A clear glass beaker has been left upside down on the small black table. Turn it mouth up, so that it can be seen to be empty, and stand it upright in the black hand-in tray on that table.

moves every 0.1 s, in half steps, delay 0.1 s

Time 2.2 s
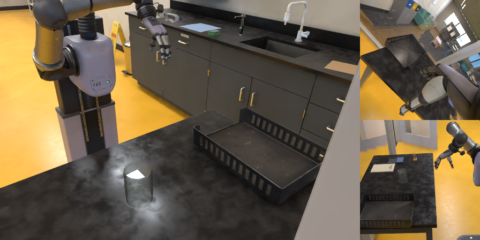C530 R485567484500600500562500422081t513490603i518589604m503590605r489590602e413532452

hold
R500500496
R500500488498502502500
R500500470496504504500
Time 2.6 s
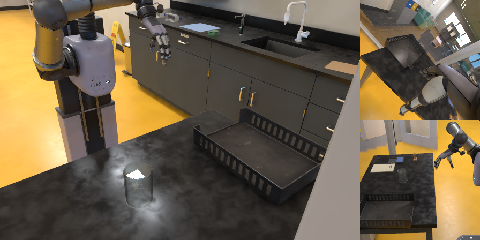C530 R485567483500600500562500421081t513490603i518589604m503590605r489590602e413532452

R501498450494506508500
R499498426492508512500
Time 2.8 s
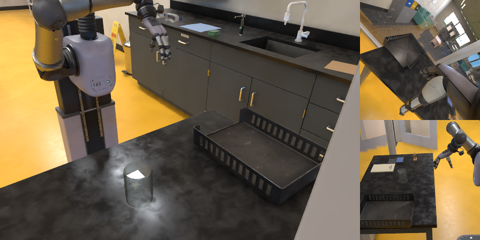C530 R485567480498600499561500421081t513490603i518589604m503590605r489590602e412532451

R499500402488510516500
R499502384486514520500e482500490
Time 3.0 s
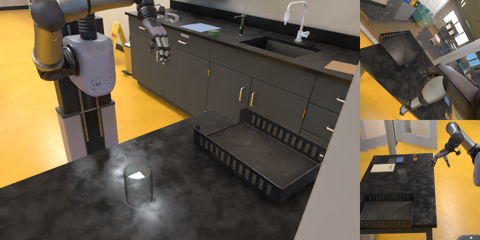C530 R485567473495600496559500419081t513490603i518589604m503590605r489590602e411533450

R500508372486514522500e484500492
R500514364486516522500
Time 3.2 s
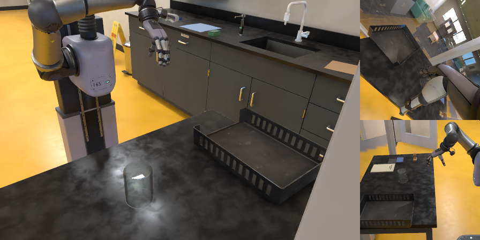C530 R484567463488599493556500417081t513490603i518589604m503590605r489590602e410533449

R500526362486516522500
R498538360486516524500
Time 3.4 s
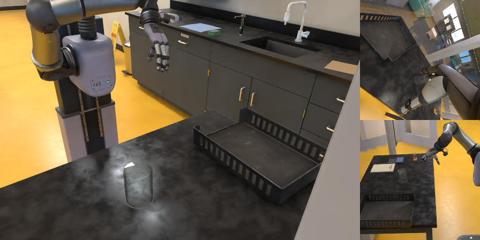C530 R484568455484598491553501415081t513490603i518589604m503590605r489590602e410533449

R498550360486516524500
R498558360486516524500
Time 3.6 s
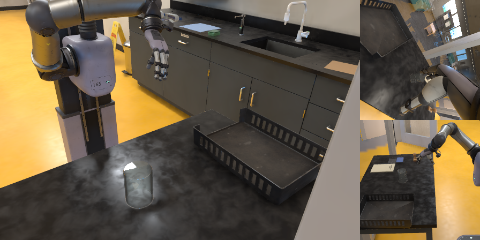C530 R484571444477597488549501413081t513490603i518589604m503590605r489590602e410535447

R500562360486516524500
R500566360486514524500
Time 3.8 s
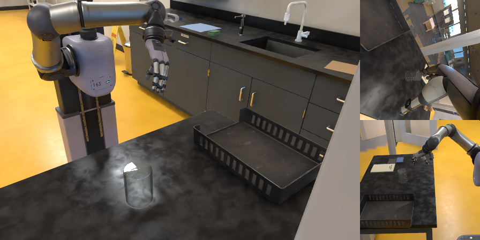C530 R484577430469594485544501410081t513490603i518589604m503590605r489590602e412539444

R500566360488514526500
R500566360488514526500
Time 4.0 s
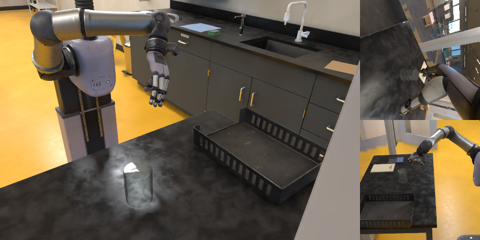C530 R484582419462591484541501409081t513490603i518589604m503590605r489590602e415542443

R500566362488516526500
R500564368488514524500
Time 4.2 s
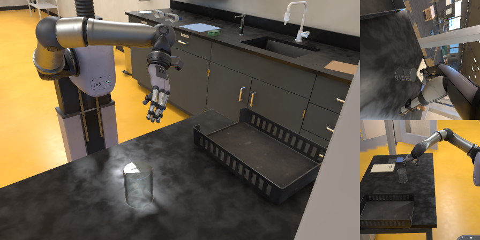C530 R483587407454587483537501407081t513490603i518589604m503590605r489590602e419546442

R499562380490512522500
R499554398492510518500
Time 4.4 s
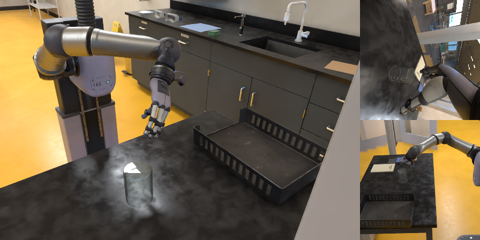C530 R483591400450585483534501406081t513490603i518589604m503590605r489590602e421549442

R499546416494508514500
R501536436494506512500
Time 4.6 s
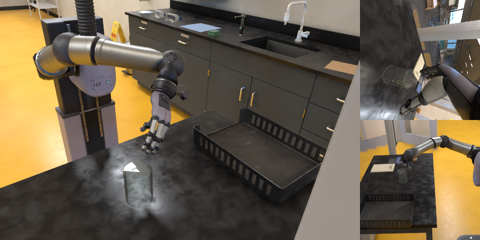C530 R483596390444581483530501405081t513490603i518589604m503590605r489590602e427557442

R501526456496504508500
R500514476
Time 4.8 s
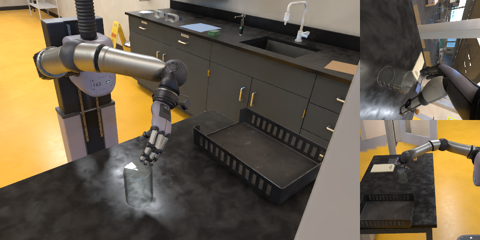C530 R483598386442580483529501404081t513490603i518589604m503590605r489590602e429559442

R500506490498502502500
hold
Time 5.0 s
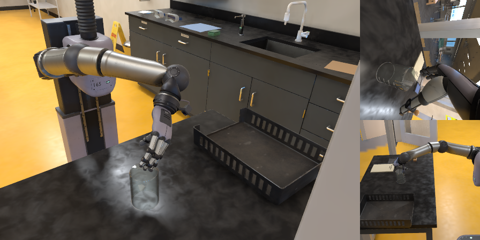C530 R483600384441579483528501404081t513490603i518589604m503590605r489590602e432562443

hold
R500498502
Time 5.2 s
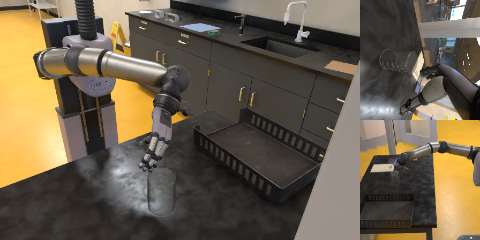C530 R483600384441579483528500404081t513490603i518589604m503590605r489590602e432562443

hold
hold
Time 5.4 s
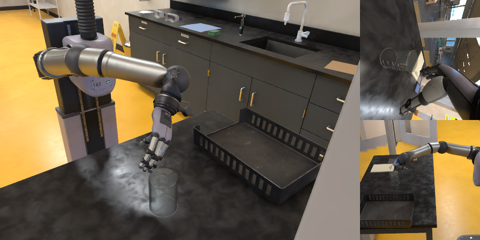C530 R483600383441579483528500404081t513490603i518589604m503590605r489590602e432563443

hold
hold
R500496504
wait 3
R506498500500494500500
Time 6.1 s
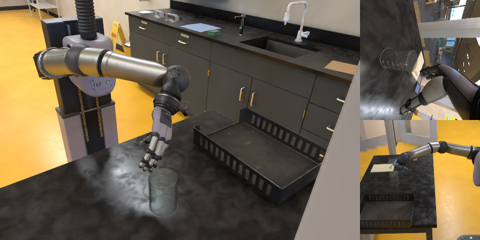C530 R483600384441579483528500404081t513490603i518589604m503590605r489590602e432562443

R514498498500488500500
R528500494500478500500
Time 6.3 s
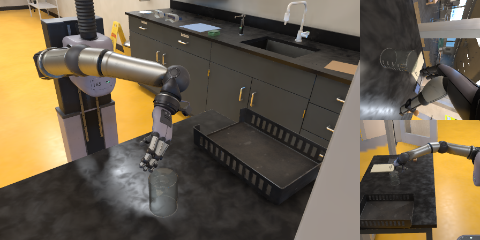C530 R483600383441579482530500405081t513490603i518589604m503590605r489590602e432562443

R538502490498470500500
R548502487498462500500
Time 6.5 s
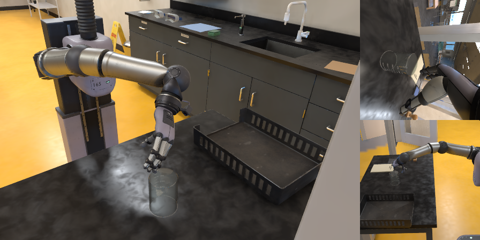C530 R485600383442579479535500406081t513490603i518589604m503590605r489590602e432563443

R552502485500460500500
R552502485500458500500
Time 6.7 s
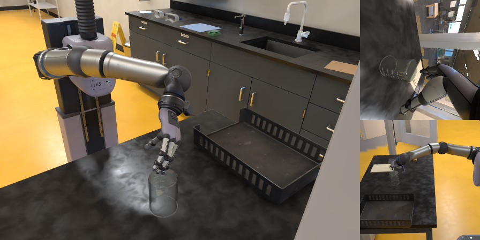C530 R490600381445579471547500411081t513490603i518589604m503590605r489590602e434564444

R548504485500460500500
R538510486498468498500
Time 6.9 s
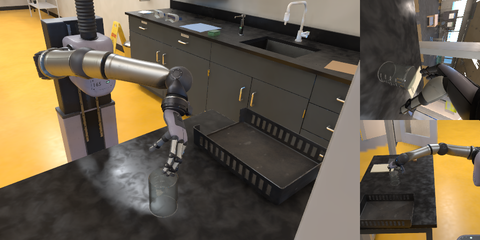C530 R493600380448579467554501416081t513490603i518589604m503590605r489590602e435565444

R524520488500476498500
R508540488
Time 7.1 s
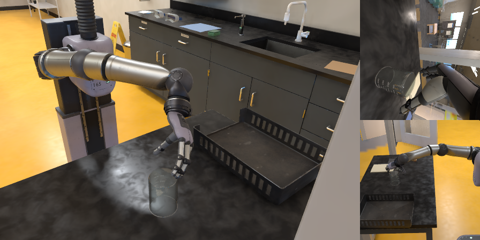C530 R497601378451579463561500421081t513490603i518589604m503590605r489590602e435566445

R494558488500492500500
R486568488
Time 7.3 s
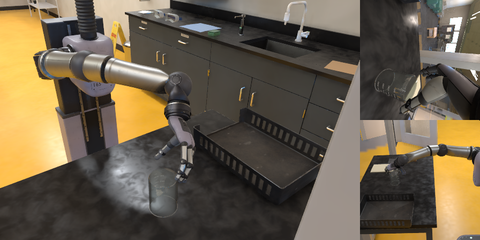C530 R497604377453579461564500423081t513490603i518589604m503590605r489590602e435567444

R484566488t500502501i500498501m500497500r500497500
R486552492t500506502i500497501m500498500
